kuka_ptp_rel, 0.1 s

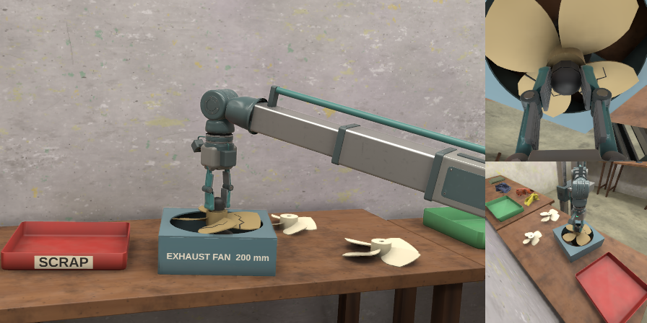R joints 53 100 184 190 0 -100 -159, 549 -652 135, 0 0 -100, -96 -28 0, 32. Torso joints 565. Base. Camera 1110 935 524, -36 -92 -17, -93 36 4

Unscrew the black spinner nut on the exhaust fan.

GRIP(1.4)
